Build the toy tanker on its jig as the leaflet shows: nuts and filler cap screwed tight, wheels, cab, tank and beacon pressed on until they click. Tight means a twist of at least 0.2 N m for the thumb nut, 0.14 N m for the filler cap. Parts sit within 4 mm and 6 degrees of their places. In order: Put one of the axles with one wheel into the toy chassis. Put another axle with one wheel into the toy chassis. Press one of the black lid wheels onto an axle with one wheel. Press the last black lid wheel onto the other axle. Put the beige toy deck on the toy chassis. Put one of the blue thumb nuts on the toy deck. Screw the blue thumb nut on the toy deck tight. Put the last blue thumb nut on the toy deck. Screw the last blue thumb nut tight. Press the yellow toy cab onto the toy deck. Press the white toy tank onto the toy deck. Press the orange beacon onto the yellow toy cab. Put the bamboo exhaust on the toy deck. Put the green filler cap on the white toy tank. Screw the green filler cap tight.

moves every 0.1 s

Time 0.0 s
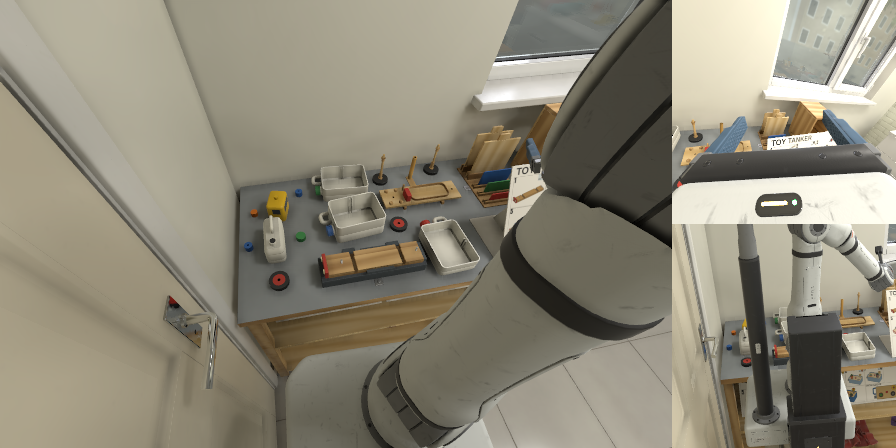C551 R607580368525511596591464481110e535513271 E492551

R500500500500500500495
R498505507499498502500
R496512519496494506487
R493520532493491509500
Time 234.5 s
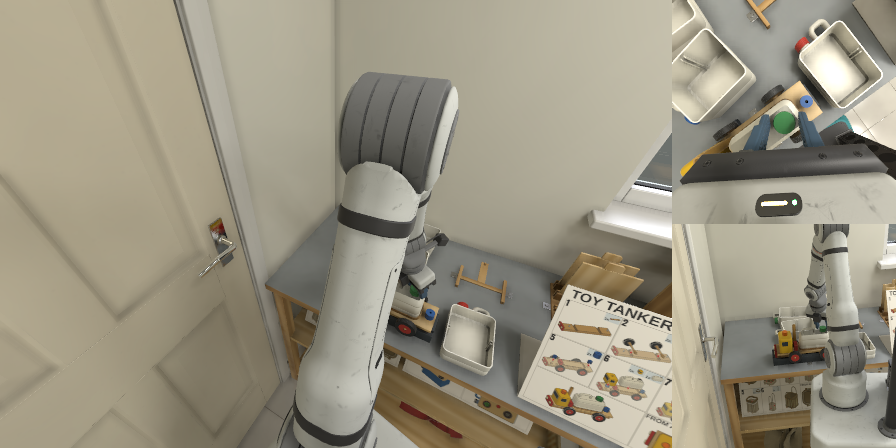C539 R553657373529594517551499414040e513526314 E449539

R499500500495478506500
R499501500495479507500
R499502499492486510500
R498502498488494512500
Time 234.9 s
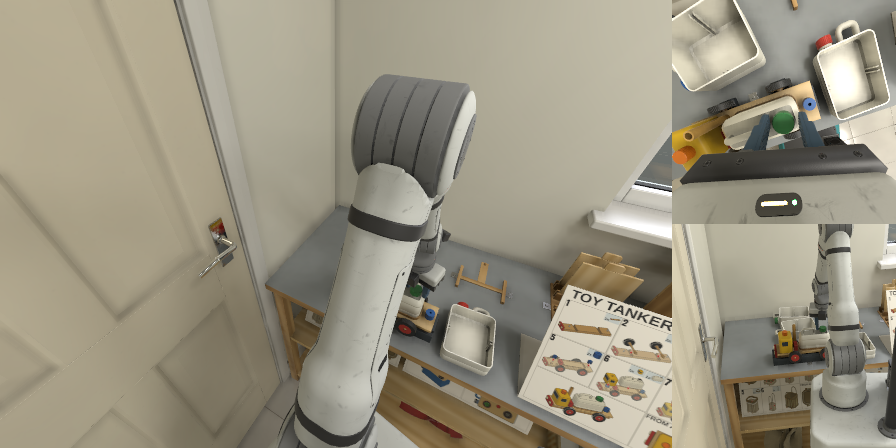C539 R553658373513598514573500431040e517527315 E449539

R498501499488498512500
R498501500491500509500
R499500500495500505500
R500500499498500502500
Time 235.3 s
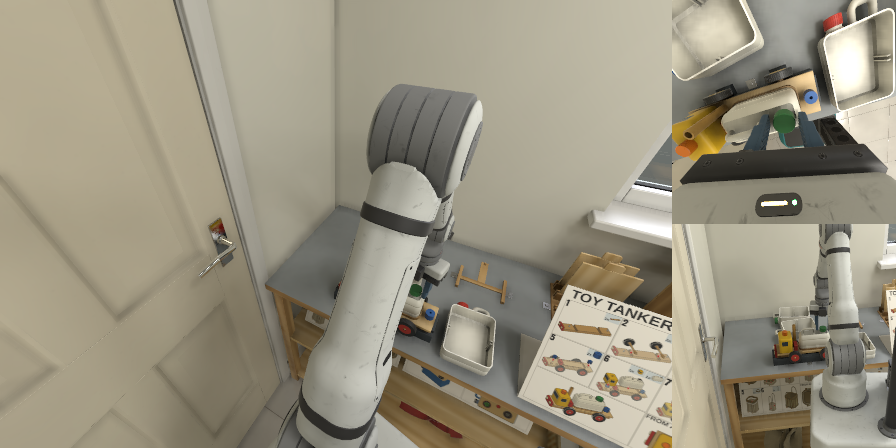C539 R552658372500600500574500432040e521530319 E449539

R500500499
hold
R500500500500500500485
hold
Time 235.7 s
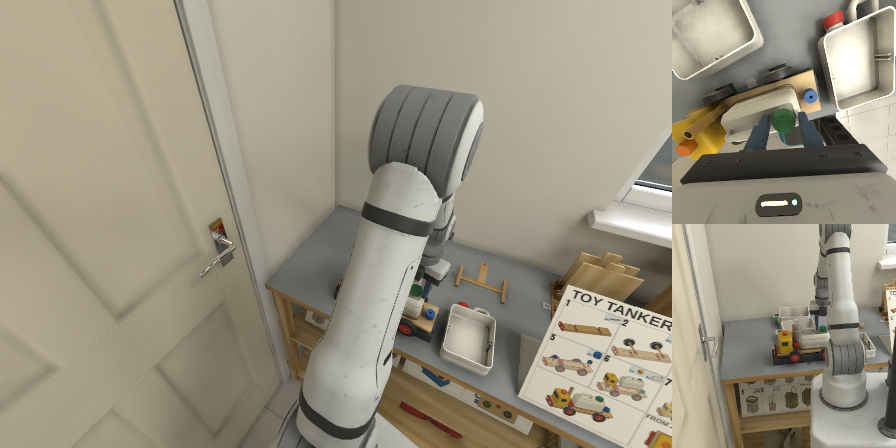C539 R552658372499600500574500432040e521530319 E449539

hold
hold
hold
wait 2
R500500499500505500500
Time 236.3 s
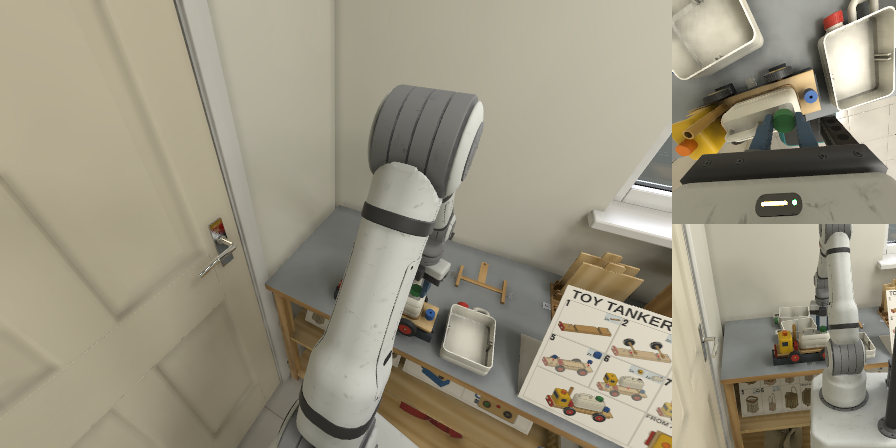C539 R552658372499600500574500432031e521530319 E449539

R500500499500512500500
R500500500500527500500
R500500500499543500500
R500500500499552500500
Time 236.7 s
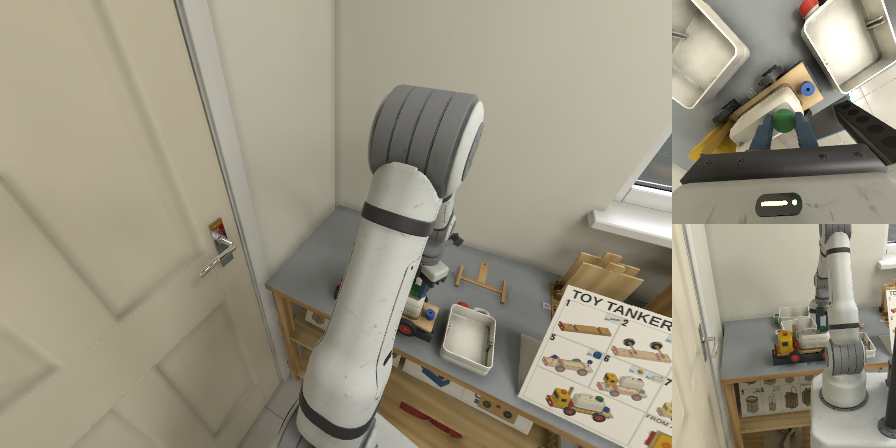C539 R552658372499600500550500413031e521530319 E449539

R500500500500554500500
R500500500499555500500
R500500500499555500500
R500500500499554500500
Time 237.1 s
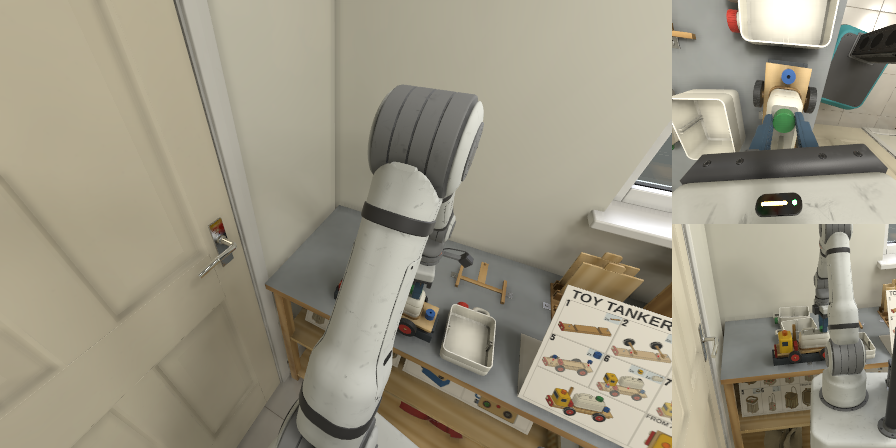C539 R552658372500600500461500408031e521530319 E449539

R499500500500554500500
R500500500500555500500
R500500500499555501500
R500500500499554501500
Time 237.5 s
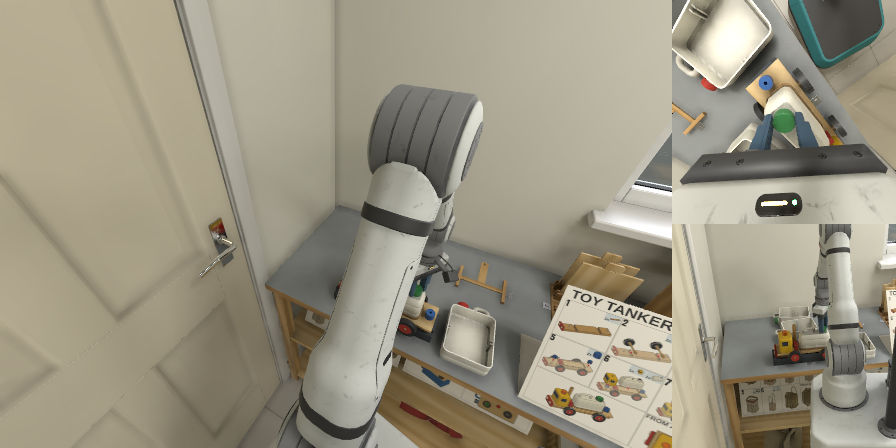C539 R552659372500600500406500466031e521530319 E449539

R500500500500554500500
R500500500500555500500
R500500500500555501500
R500500500500554501500
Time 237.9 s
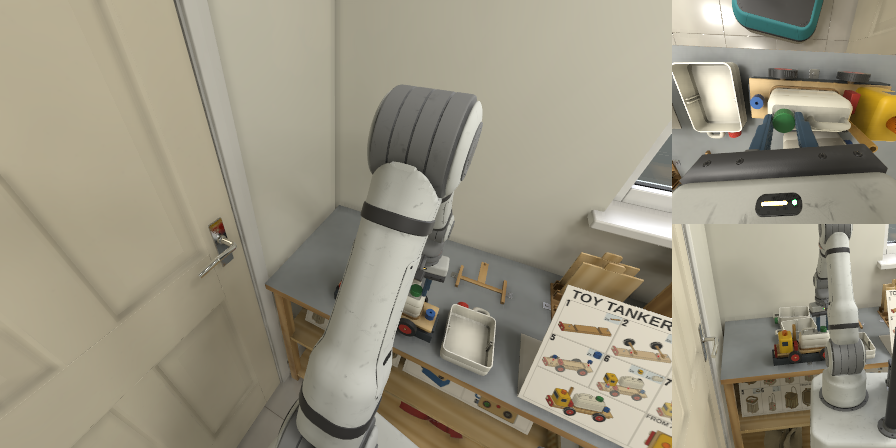C539 R552659372500600499411500546031e521530319 E449539

R500500500500554501500
R500500500500555501500
R500500500500555500500
R501500500500555500500
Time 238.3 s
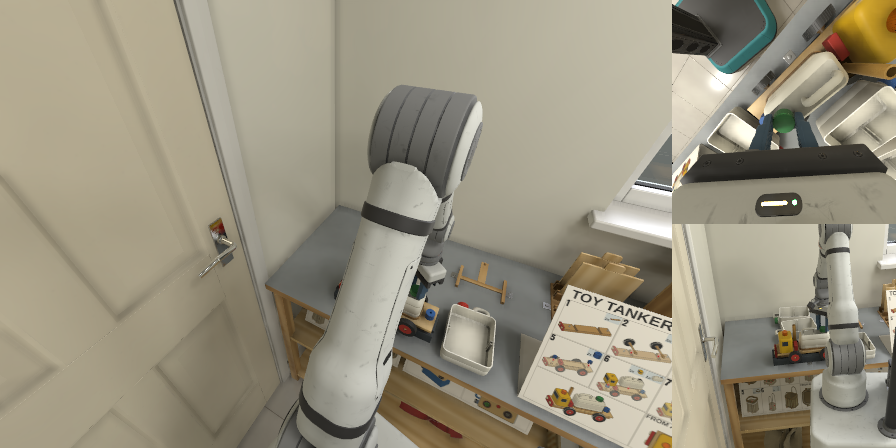C539 R552659372500600499473501596031e521530319 E449539

R501500500501555500500
R501500500500554500500
R501500500500554500500
R501500500500555500500
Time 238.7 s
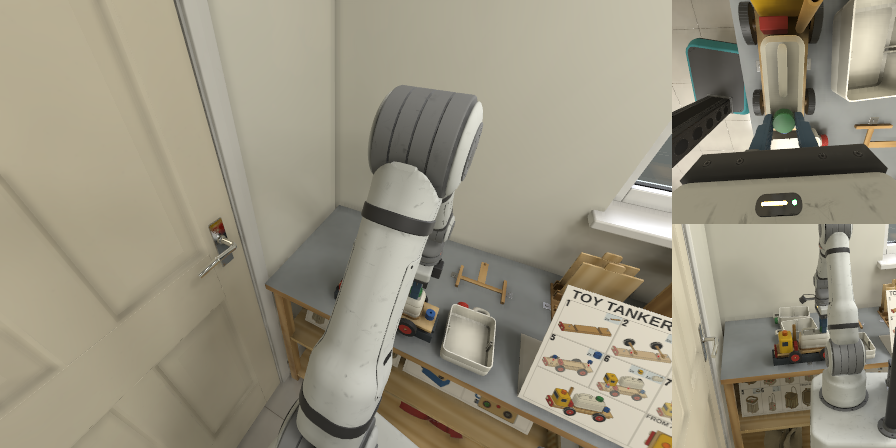C539 R552659372499600500552501585031e521531319 E449539

R501500500500555500500
R501500500500554500500
R500500499500554500500
R500500499500554500500
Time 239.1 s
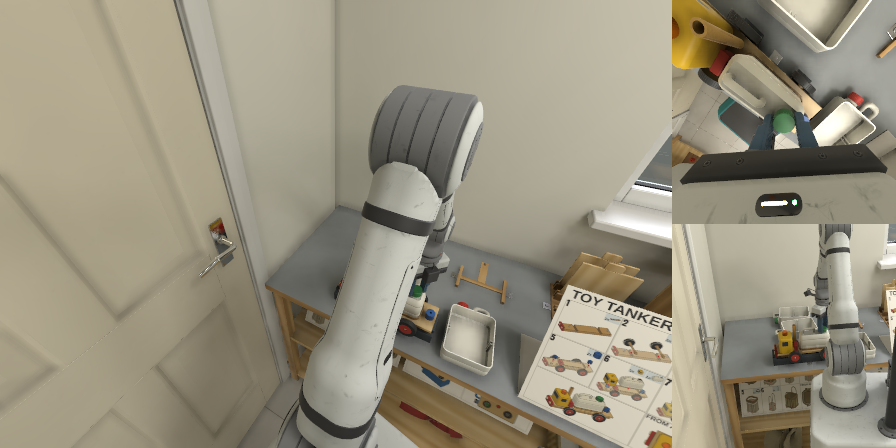C539 R552659372499600500596501529031e521531319 E449539

R500500499499553500500
R500500499499536500500
R500500499500514500500
R500500499500503500500
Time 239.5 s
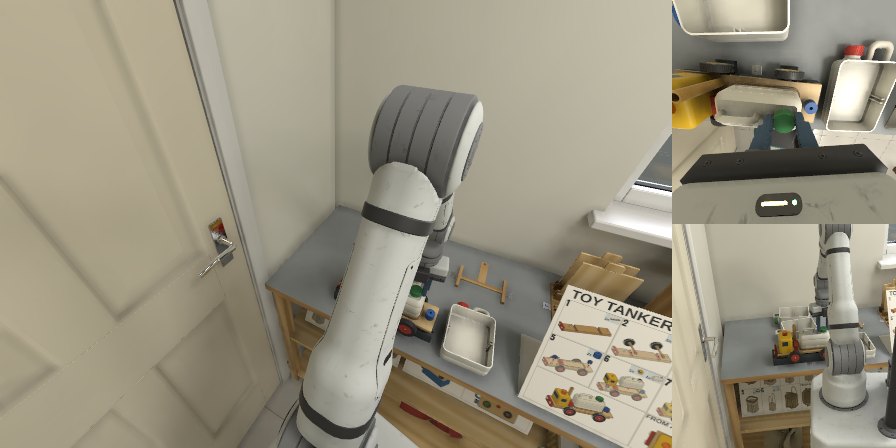C539 R552659372500600500595500467031e521530319 E449539

hold
R500500500499499500510
R500500500500495500500
R500500499500488500500
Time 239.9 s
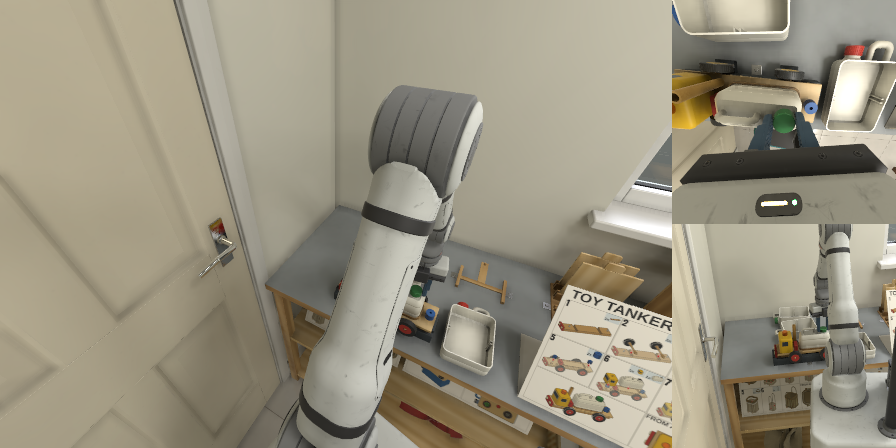C539 R552659372500600500595500470037e521531319 E449539

R500499499500472500500
R500499500500455500500
R500499501500446500500
R500500501500444500500
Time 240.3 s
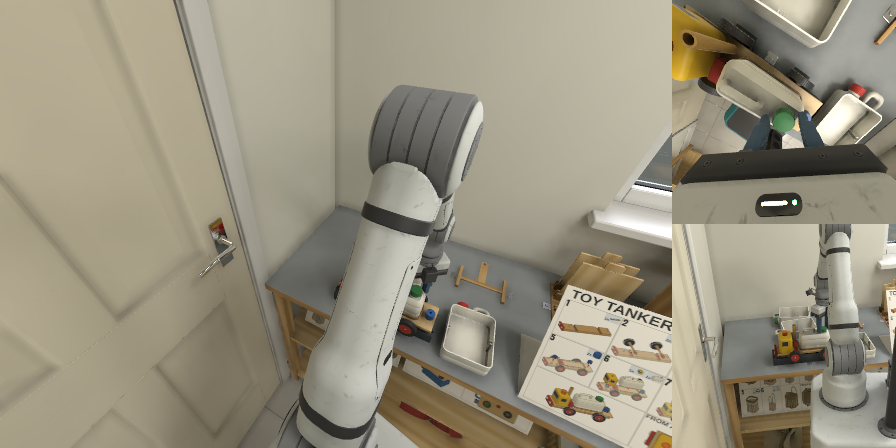C539 R552659372500600500596500528041e521530319 E449539

R500500500500444500500
R500500500500444500500
R500500500500444500500
R500500500500444500500
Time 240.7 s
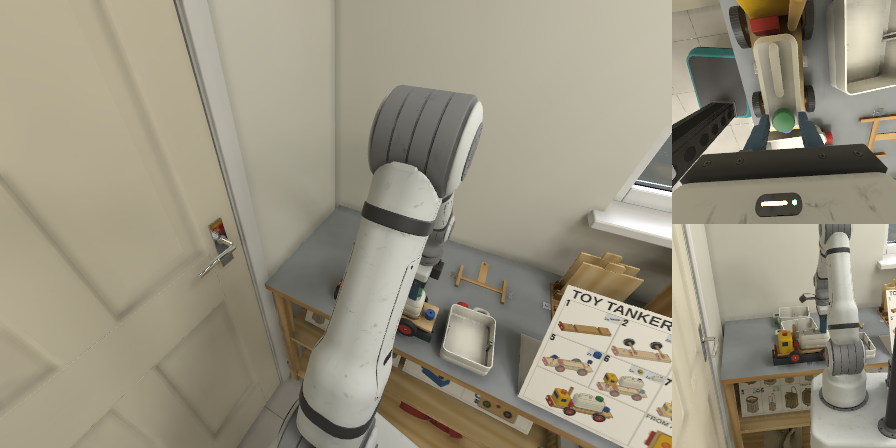C539 R552659372500600500552500586041e521531320 E449539

R500500500500444500500
R500500500500444500500
R500500500500444501500
R500500500500444501500
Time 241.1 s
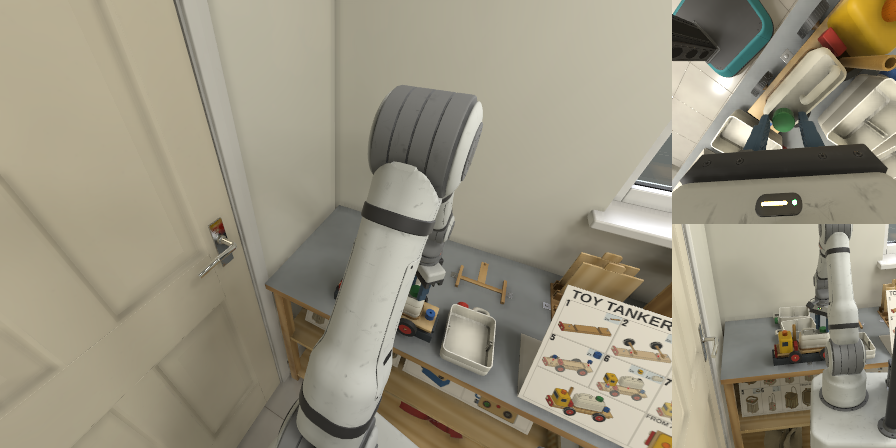C539 R552659372500600500460500592041e521531320 E449539

R500500500501444500500
R500500500501443500500
R500499499500443500500
R500499500500444500500
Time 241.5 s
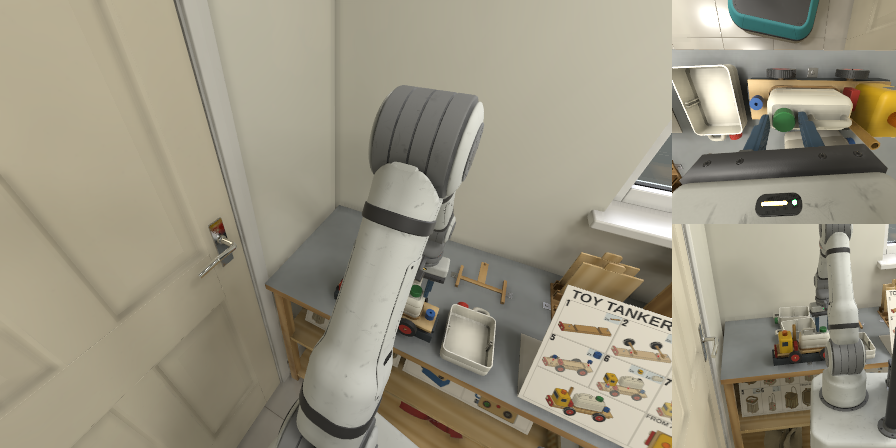C539 R552659372499600500405499530041e521531319 E449539

R500500500500444500500
R500500500500444499500
R500500500501444500500
R500500500501444500500
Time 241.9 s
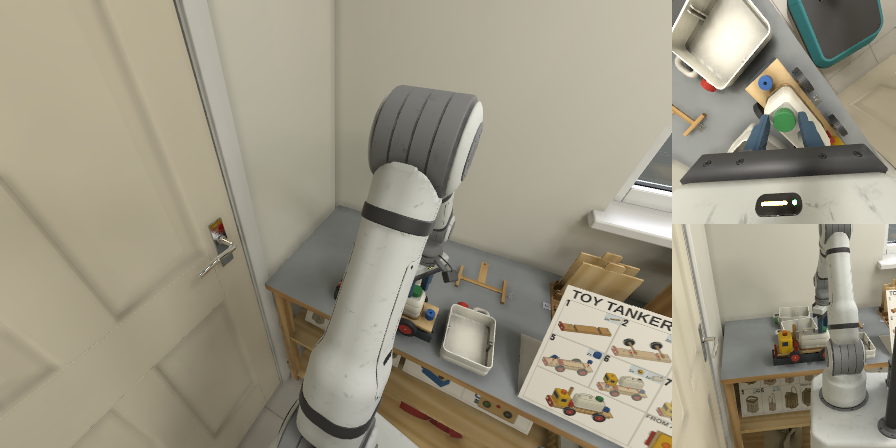C539 R552659372499600500415499448041e521531319 E449539

R500500500500444500500
R500500500500444500500
R500500500500444500500
R500500500501445500500
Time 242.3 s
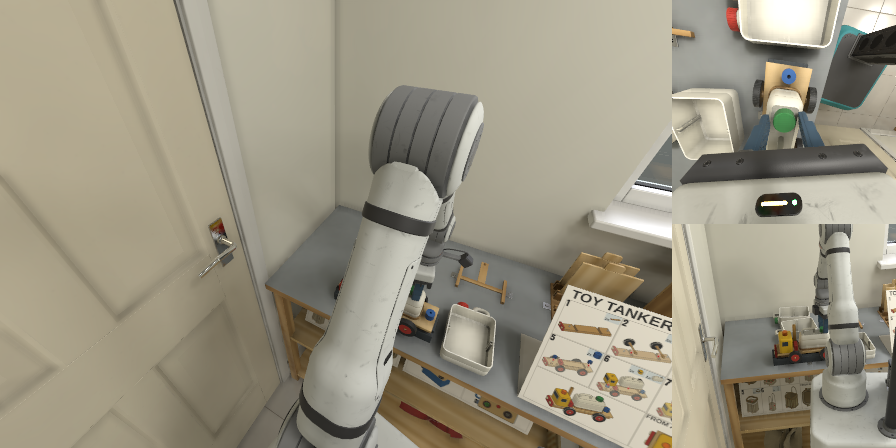C539 R552659372499600499482499402041e521531320 E449539

R500500500501463500500
R500499500500485500500
hold
R500500500
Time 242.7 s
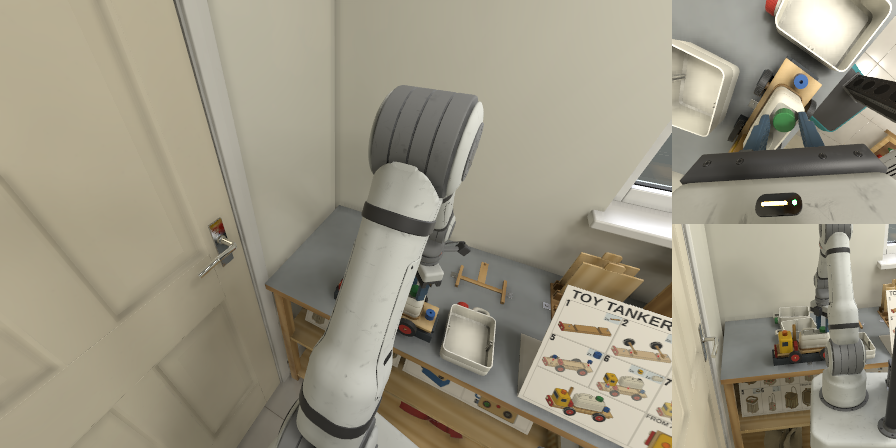C539 R552659372499600500516500401041e521531319 E449539

R500500500500501500485
R500500500500505500500
R500500500500511500500
R500500500500526500500
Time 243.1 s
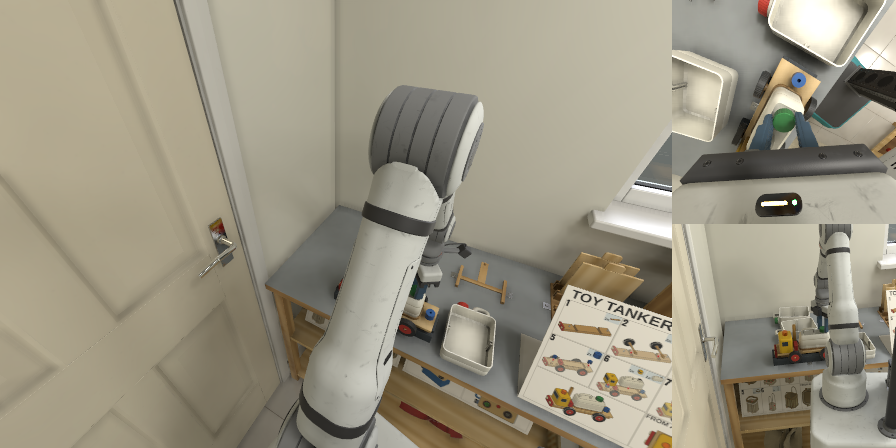C539 R552659372499600500503500400031e521531319 E449539

R500500500500542500500
R500500500500550500500
R500500500499552500500
R500500500499552500500
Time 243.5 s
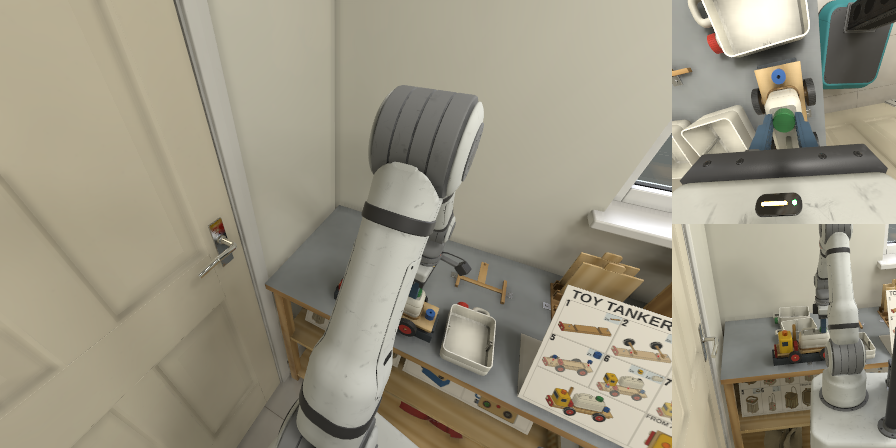C539 R552659372499600500434500425030e521531319 E449539

R500500500499552500500
R500500500499552500500
R500500500499552500500
R500500500500552500500
